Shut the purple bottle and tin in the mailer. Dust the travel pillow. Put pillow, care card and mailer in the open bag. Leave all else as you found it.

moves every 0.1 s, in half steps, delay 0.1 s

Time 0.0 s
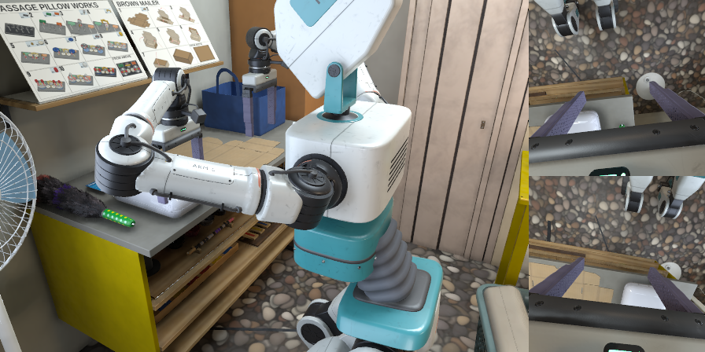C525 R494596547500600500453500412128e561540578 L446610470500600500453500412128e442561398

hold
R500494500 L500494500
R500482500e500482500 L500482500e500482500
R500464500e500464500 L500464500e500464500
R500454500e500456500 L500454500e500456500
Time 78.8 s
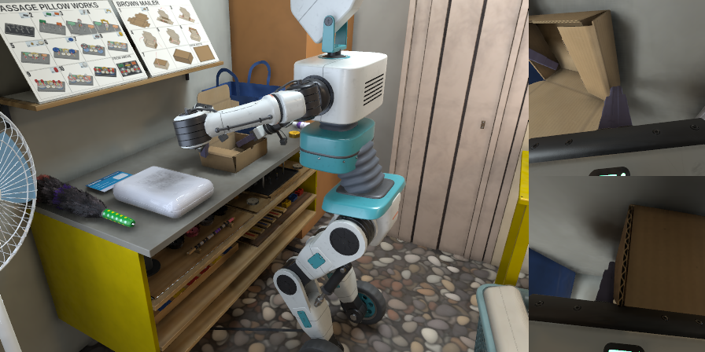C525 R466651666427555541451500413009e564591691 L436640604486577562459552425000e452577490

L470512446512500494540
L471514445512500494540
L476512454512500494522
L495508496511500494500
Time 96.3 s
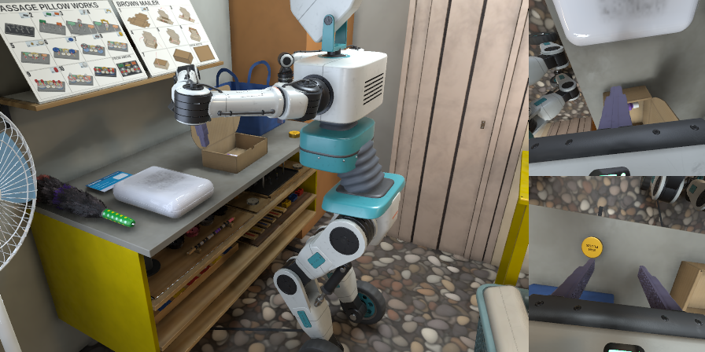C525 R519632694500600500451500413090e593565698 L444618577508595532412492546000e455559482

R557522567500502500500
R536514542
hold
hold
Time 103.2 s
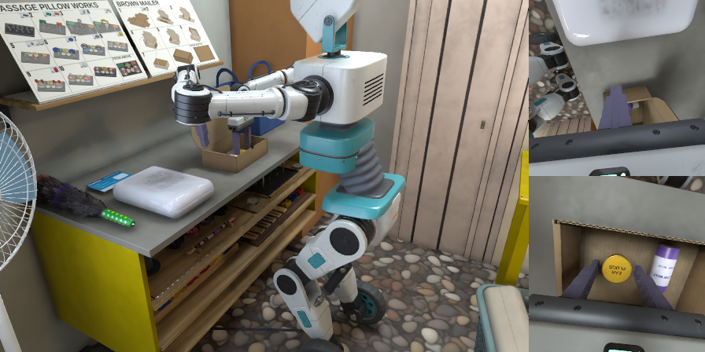C525 R471654640500600500452500412070e535575677 L444618577508595532412492546000e455559482

R500438500
R500426500e503460505
R500426500e499456503
R500426500
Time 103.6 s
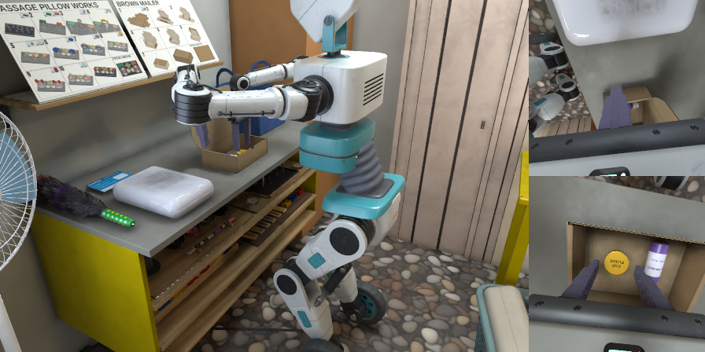C525 R471643640500600500452500412070e536570678 L444618577508595532412492546000e455558482

R500424500500500500484
R497416499501500502500
R495410496502500504468 L503502505498500501500
R493406495503500505500 L514516531496500500500
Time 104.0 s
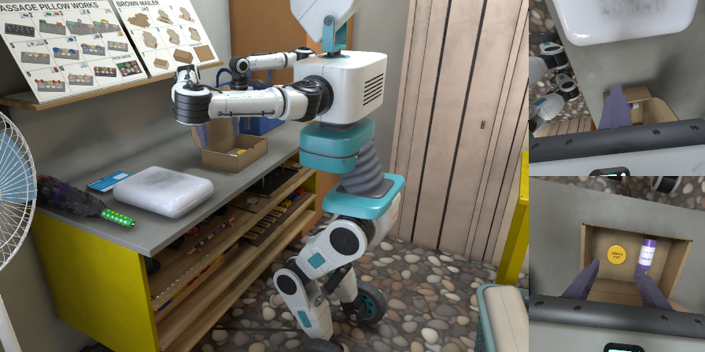C525 R471626640499600500452500412060e536561678 L444618577508595532412492546000e455559482

R494404497503500505483e498444488 L527530560492502497500
R495406498503500505500 L532538576491502496500
R492406497503500505486 L533538577491500496500e471494587
R489406497503500505500 L532536576492500497500e477496591
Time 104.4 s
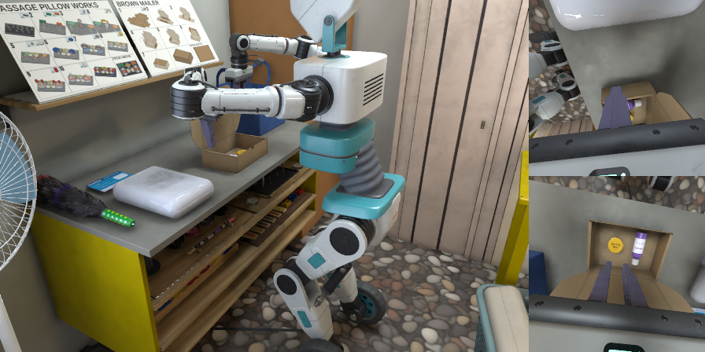C525 R470604639495600502452500412022e536550676 L449624588510596526412496547000e450558495

R484408499505500504494 L530532570492502497500e483504585
R467418510505500504500 L519522542e492506549
R448428518503500505500 Le498500514
R432440526503500505500 L500500500
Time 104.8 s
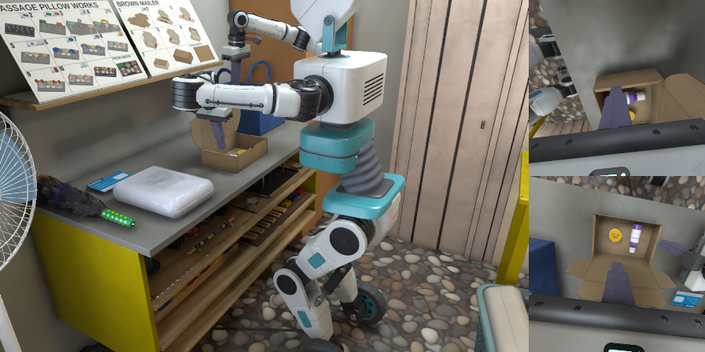C525 R465584640491599505452500412000e534540670 L455631602512597520412500548000e446558513

R430454530503500505500
R455478521
R484494508
hold
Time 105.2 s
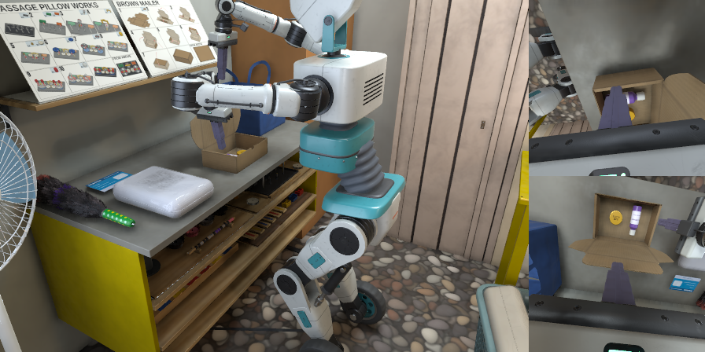C525 R453574645489599506452500412000e528535659 L455631602512597521412500548000e446558513

hold
hold
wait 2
L499498498
hold
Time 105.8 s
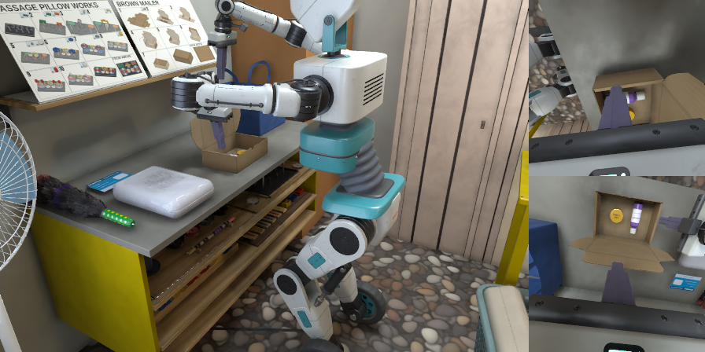C525 R452574645488599507452500412000e528535659 L455631602512597521412500548000e446558513

L500500500
hold
hold
R489528506 L500526500
R480554510 L500550500
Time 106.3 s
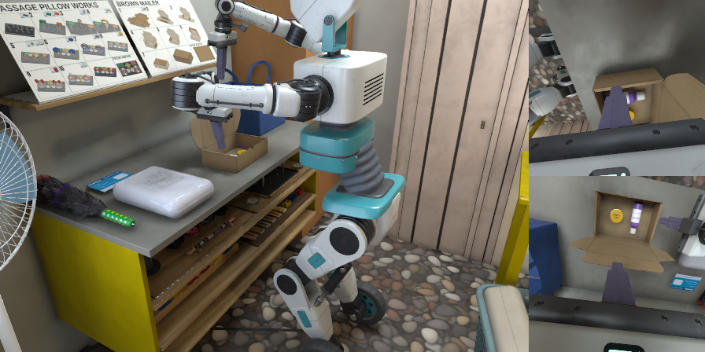C525 R452575645488599507452500412000e528535659 L455631602511597521412500548000e446558512

R484552508 L498548501
R496530505 L498528501
R505514497 L499514498
R509510495
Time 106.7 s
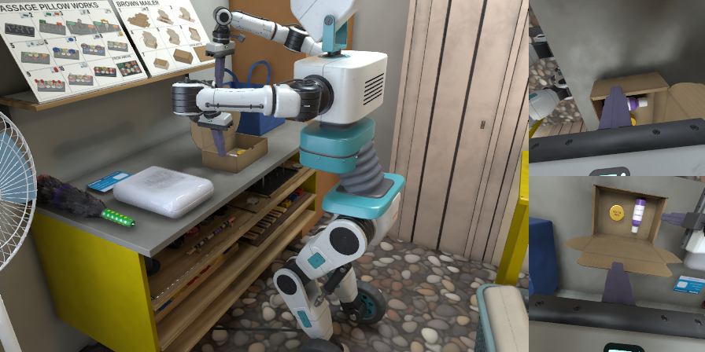C525 R450584646488599507452500412000e527540661 L455638602512597522412500548000e446562513

R511512494501500502500
R512514494
R514516493501500502500
R514516493502500504500e515500519
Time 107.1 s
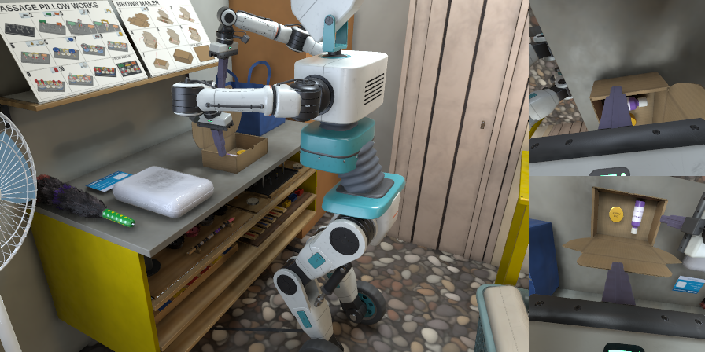C525 R453584645485599508452500412000e529541664 L455638602512597522412500548000e446562513

R514520493503500505500e518500522
R516524492505500506500
R516528492506500508500
R516532492505500509500
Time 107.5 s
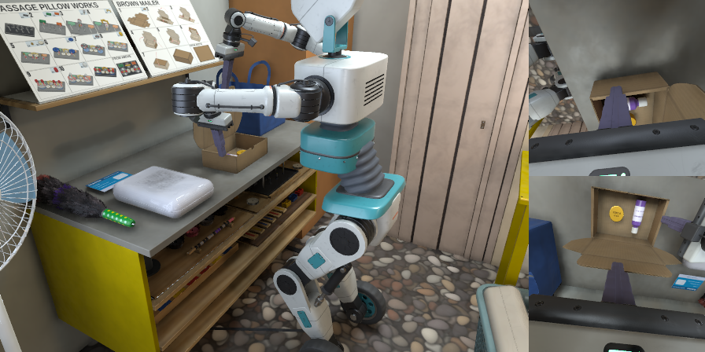C525 R457584643478597512452500412000e533540669 L455638602511597522412499548000e446563513

R513538495505500509500
R512544496506500508500
R512548496506500508500
R511546494505498509500
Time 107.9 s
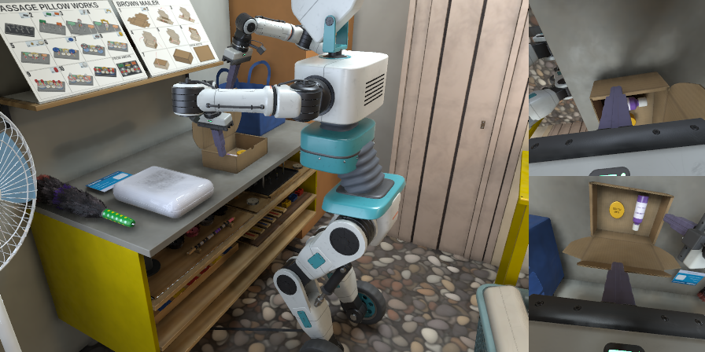C525 R460588641468593518452500413000e538540674 L455638602511597522412499548000e446563513

R509536495505498509500
R507532496505500509500
R505532497506500511500
R505532497506500511500
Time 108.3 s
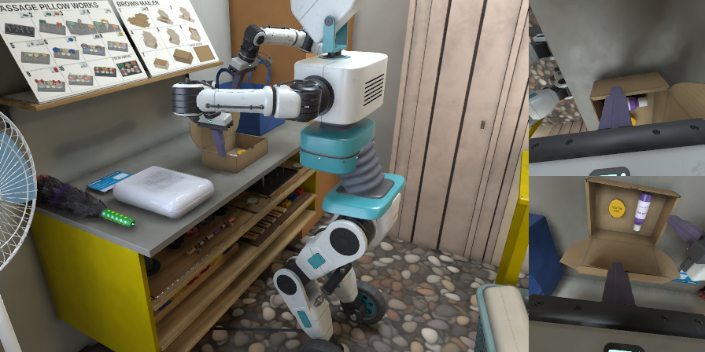C525 R462594640460589521452500412000e541543678 L455638602512597522412500548000e446563513

R504532500505500506500
R503532501505500504500
R501532502503500505500e502506504
R498532501503500505500
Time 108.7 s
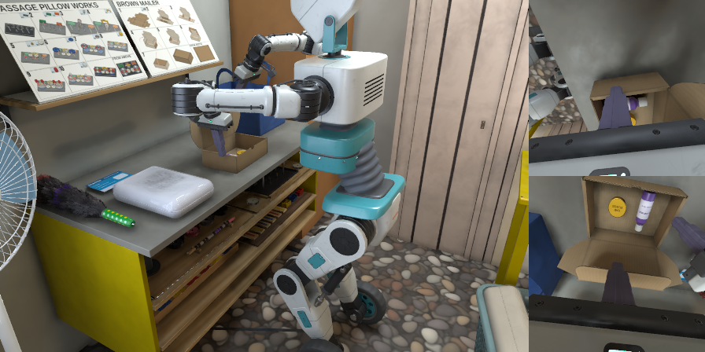C525 R463600639455586525452500412000e542546680 L455638602512597522412500548000e446563513

R493536504502500504500
R486542507501500502500
R481540512
R478536514
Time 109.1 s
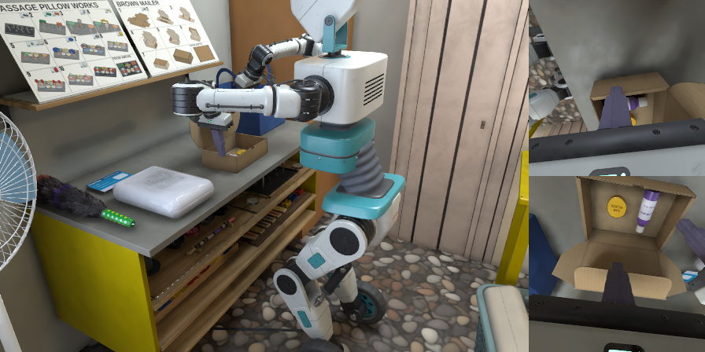C525 R462607640452584526452500412000e542548680 L455638602512597522412500548000e446562513

R476530515
R480522513
R507500496495502491500
R538476482490502480500
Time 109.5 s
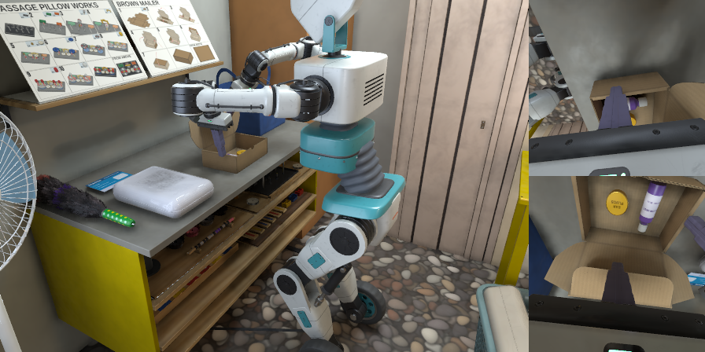C525 R458612642453585525452500412000e540552680 L455638602512597522412500548000e446562513

R561460482485498476500e520472508
R571460497480498474500 L499510498
R562474538474498475500 L497490499
R549490573471496479500 L491466496e502478499
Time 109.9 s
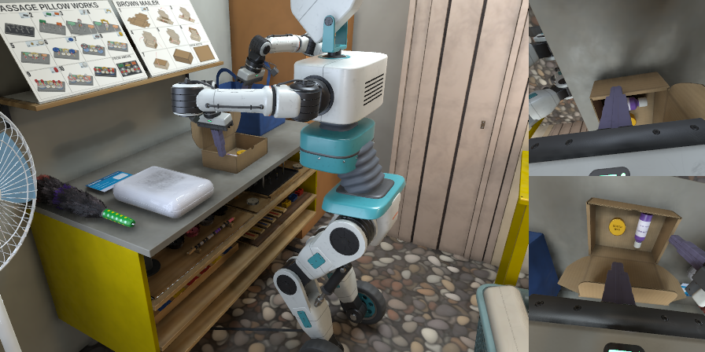C525 R471604640468594514453497412000e544548682 L455638602512597522412500548000e446562513

R545498591468496483500 L467446492e503470489
R543498592469496484500 L442444483
R535502593469496484500 L428448479
R521506593470496486500 L424452479
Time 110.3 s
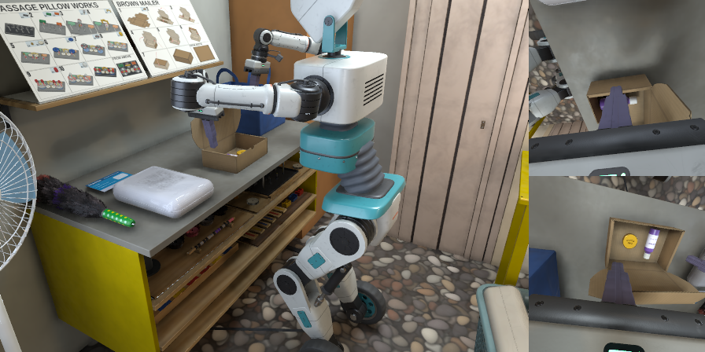C525 R481603659480597490454482413000e561554693 L446627599512597521412500548000e447558511

R492514590476498492500 L423452482
R462524583481498498500 L426450487
R438532573484500504500e456514485 L430446505
R431532563488500506500 L439448521
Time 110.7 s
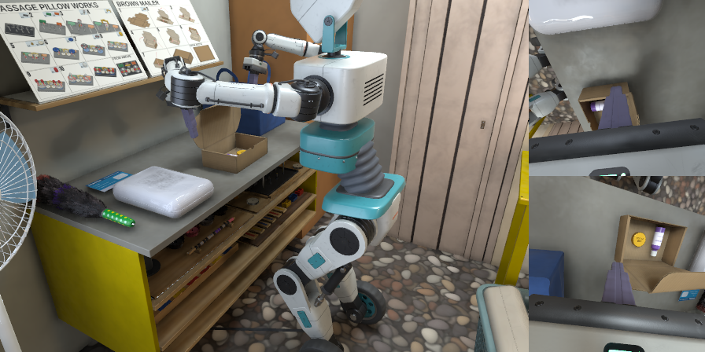C525 R478607678485594471455467417000e562560694 L429616596512597521412500548000e447555510

R455522539496500505500 L465468518
hold
hold
hold
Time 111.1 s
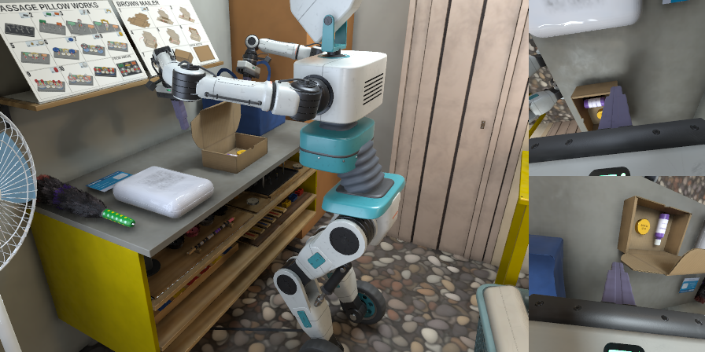C525 R471610685482593466456462419000e554561691 L423610599512597521412500548000e447553517

R494502485 L510502511
R493500470 L521502518
R496500471 L521500518
R501500479 L517500511
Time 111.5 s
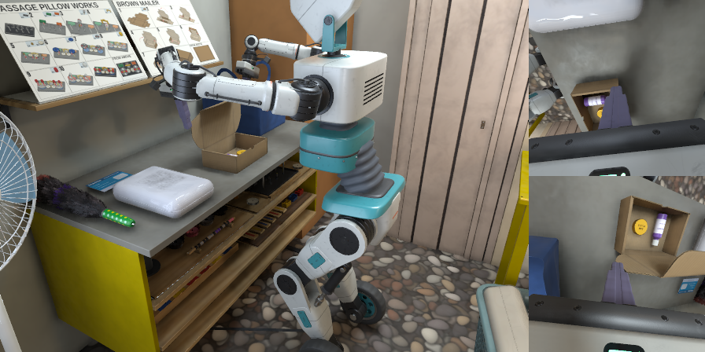C525 R470610681482593467456463419000e554561691 L426610601512597521412500548000e447553518

R510502484 L519500502
R518502477 L528500497e502492483
R523502470 L539502498
R525504462 L547502500
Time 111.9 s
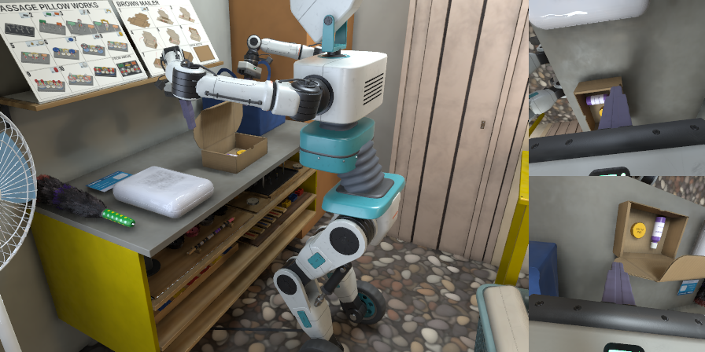C525 R473610678482593468455464419000e557562692 L430610601511597520412500548000e447552517

R523504454 L550504505
R517506451 L552506514
R510508450e511498503 L549506520
R503510449 L543508527
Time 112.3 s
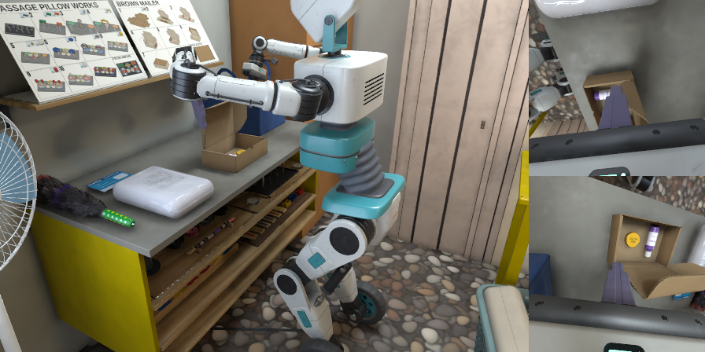C525 R478611669482593468455463418000e563563694 L441610601511597521412500548000e447551514

R491506448 L538506534
R487504457 L528506533e500490527
R496500502 L496502502
R510496549 L465496467
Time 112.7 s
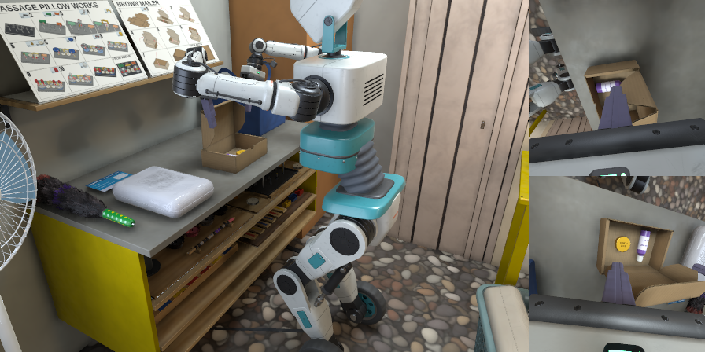C525 R476612660482593468456463418000e561562694 L447611607511597521412500548000e447550518

R509494570 L447494455
R494494566 L445494463
R460492553504500498500 L455492487
R426488536509500495520 L469488509
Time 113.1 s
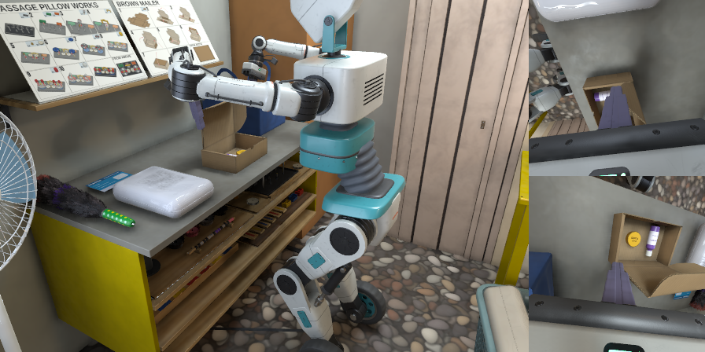C525 R476610674482593467455463419000e563563694 L436610599512597521412500548000e447552512

R416484516510506493500 L474488520
R424486501512514492540 L476488519
R448486478511522490540 L487492514
R470486459510530488540e468474469
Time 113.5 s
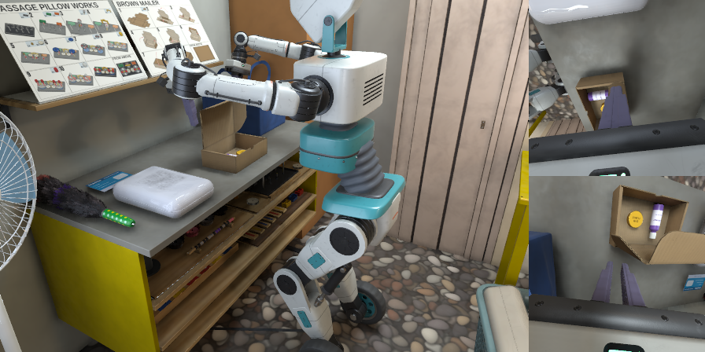C525 R460607677486596474448471420027e543558684 L431607603512597521412500548000e447551518

R478486453508532489540e475474474
R481490456506528490540
R490494472503518494523
R497498490
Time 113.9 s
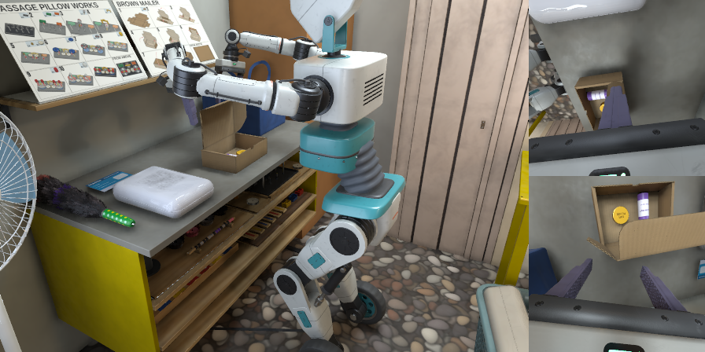C525 R455605667490598482430480432100e536554678 L431607603512597521412500548000e447551519

L500500500
hold
L500500500
R503500494 L505500506
R506502486 L514500513
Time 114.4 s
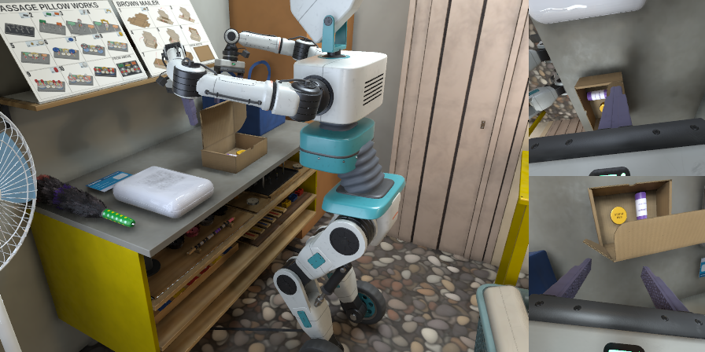C525 R455605667490598482429480433100e536553677 L431607603512597521412500548000e447551519

R506502477500502500500 L526500516e502490508
R506502472 L533500516
R503502467 L535500520
R499502464 L533500525
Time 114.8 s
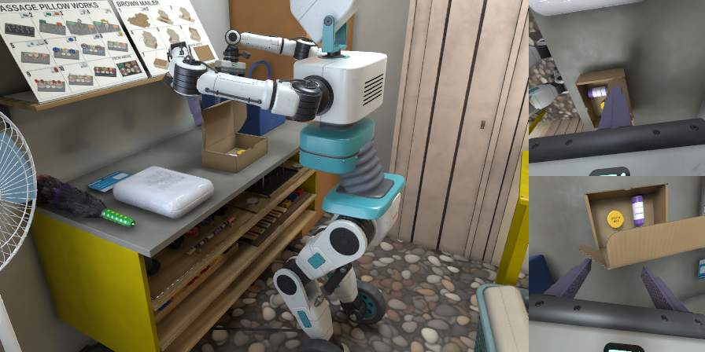C525 R456605662490598482428480433100e537553678 L436607606512597521412500548000e448550520

R496502466 L526500525
R499504471 L518502518
R519512472 L530508500
R542522469 L545516483502502499500
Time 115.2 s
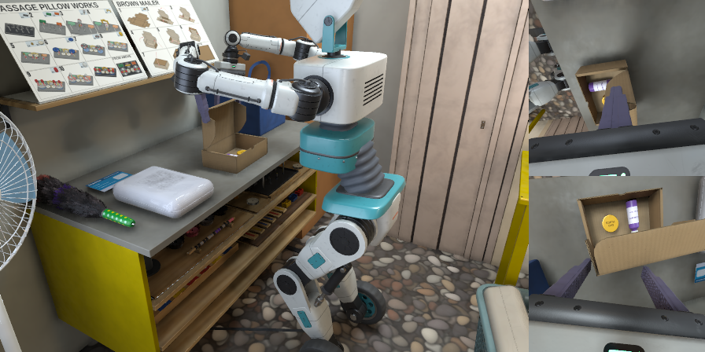C525 R456605656490598483428481433101e536554678 L441608611511597521412500548000e448549523

R550530470e538512534 L549524477
R546534472497500499500e535512529 L546530476
R543540475 L543536478
R540546477 L541540479
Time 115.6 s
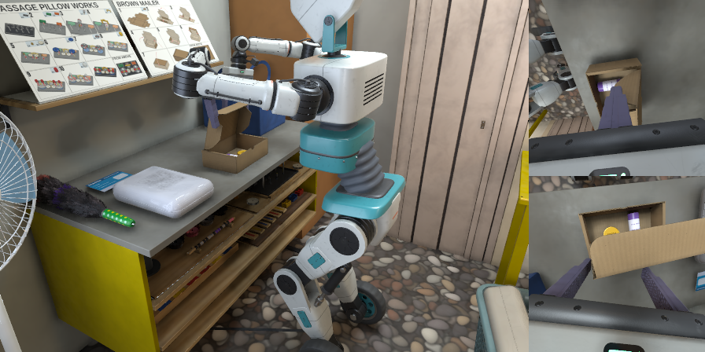C525 R466611650489598483428480433101e544556684 L451612606511597521413500549000e447551517

R535550480 L535546482e500512478
R527550483 L532550483
R523550488 L527550486
R518550491 L522552486
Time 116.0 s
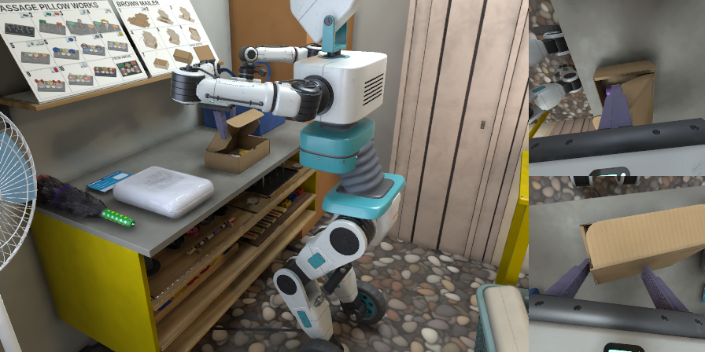C525 R473621646490598482428480433101e549561688 L459622602511597521413500549000e447554512

R513546495507498496500 L511542487
R511542499513498491500 L502526486
R508538503519500488500e470496482 L485502476
R505530509520502490500e469488480 L473478469500500500512
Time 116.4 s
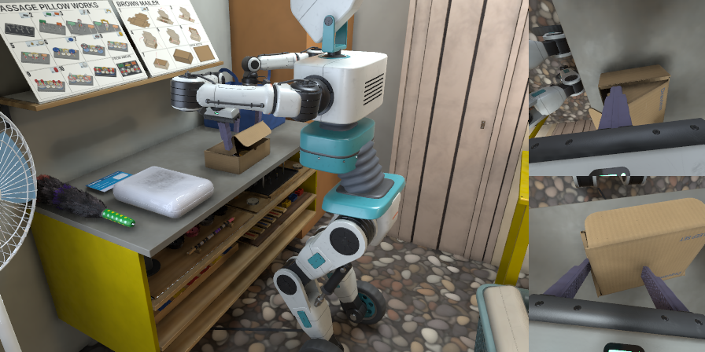C525 R476630645492599486428484432101e549564688 L462631599512597521413500549000e447558510

R499492516509500495500 L472452476496500502500
R496454527496500502496 L479434490493500504527
R494434537491500505500 L488422502491500505500e504458516
R496434540493496504460 L491418505491500505540e505454527
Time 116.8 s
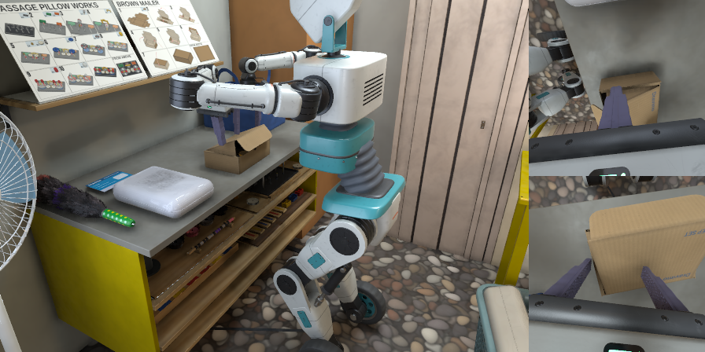C525 R477629647495599491428490431100e547561687 L456622594510598519413500549000e448555506

R511448546495486507461 L489418506491500505523e508450528
R530466550494476510460 L490424507491500505500
R542476550494470510460 L496454505
R541488544494470510463 L498486501
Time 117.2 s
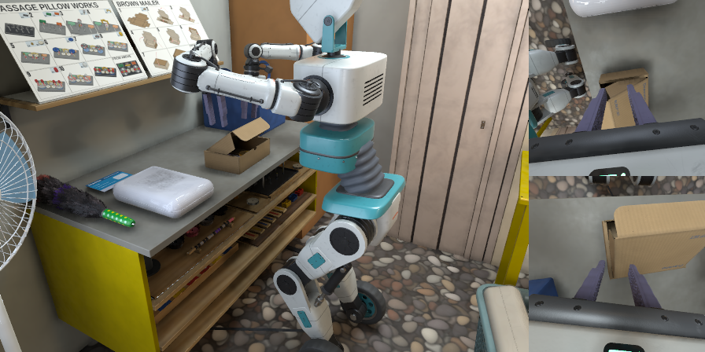C525 R479617657491598485436482425037e557559691 L454604595507599513413500549042e449544512

R528522519495476507500
R514556493496484505500
R502578474498492501500e498530501
R495578464e487524496
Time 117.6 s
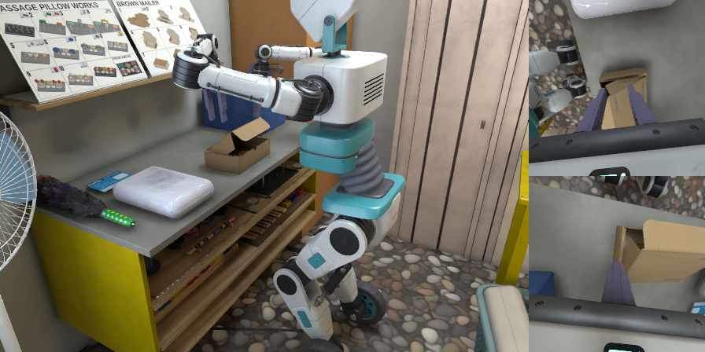C525 R486621662488597479452476416000e566564695 L454602595507599512413500549042e449543512

R496550475
R498518492
hold
hold
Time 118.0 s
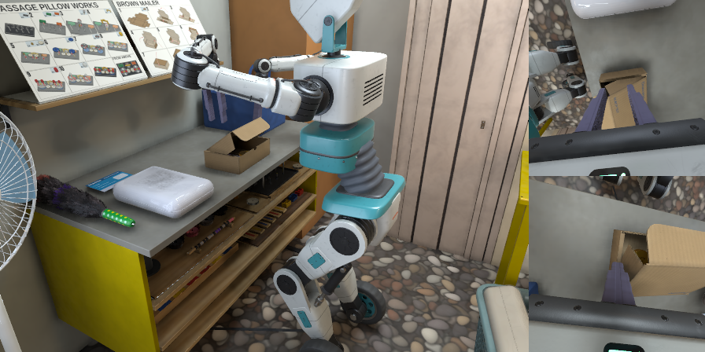C525 R485633657488597479453476415000e564567695 L454602595507599512413500549042e449544512

R512518492 L526506532495500503500
R522536486 L554512564492500506500
R519538493 L567514578491500509500
R507526496 L566516574491500509500e519478603
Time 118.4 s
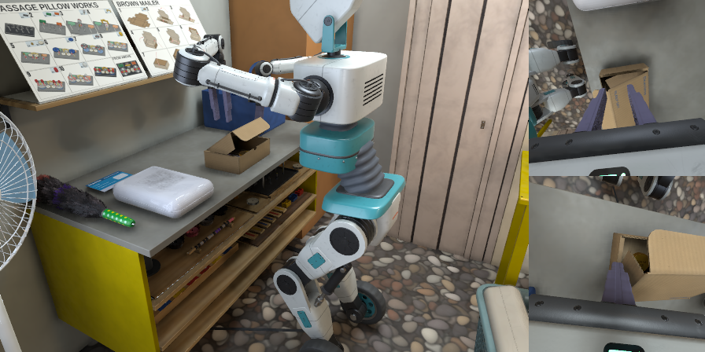C525 R488636655488597479453476415000e566569695 L460603602504599509413499549042e450542521

R501514497 L561522570491500509500e526482602
L554530564493500508500e526494590
L532548540e513512556
L508560516500500500500
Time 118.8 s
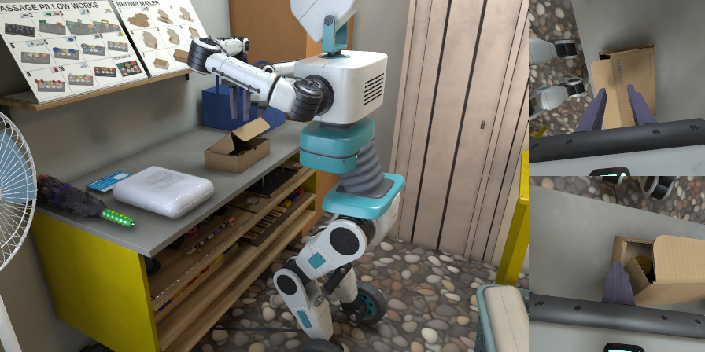C525 R488638655488597479453475415000e567570695 L474608617497600502413496549042e455539544

L495550503
L491536505501500502500
L493528504504500507500
L495526503506500512500
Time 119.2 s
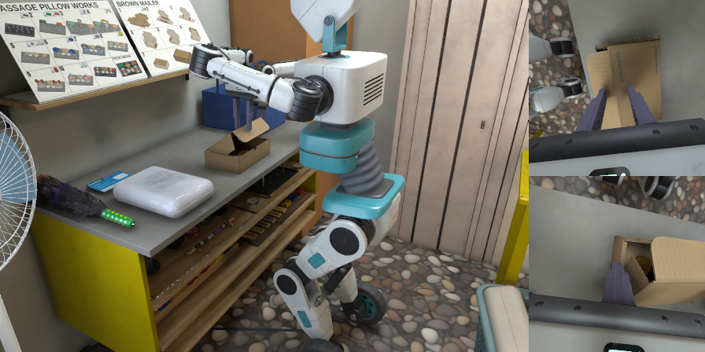C525 R488638655488597479453475415000e567570695 L474619619496600502413496549042e455543547

L495522503511500517500
L493518504513500520500
L491518505511500521500
L489518506510500520500e507486505
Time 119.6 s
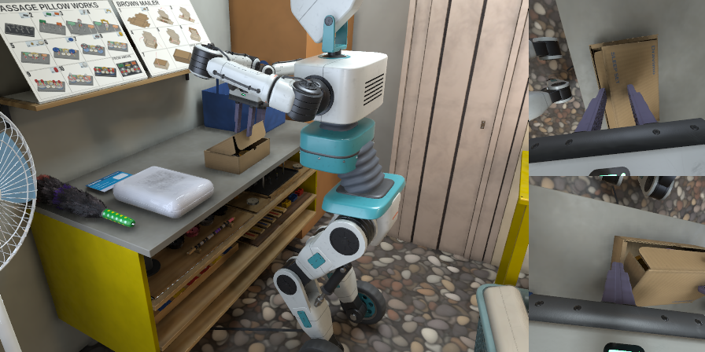C525 R488638655488597478453475415000e567570695 L474623620485598509414483548042e455543546

L495518503510500520500
L499520498509500518500
L506528495506500512500
L510532493505500509510
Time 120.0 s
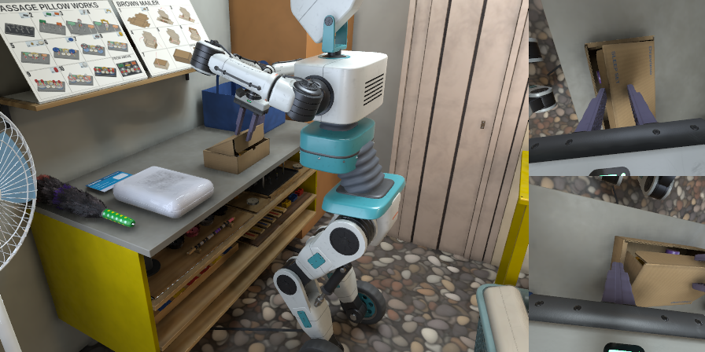C525 R488638655488597478453475415000e567570695 L474627620471594516418467546042e456541548

L510526493
L510516493498498496519
L509510495497498495500
L509510495496500493500
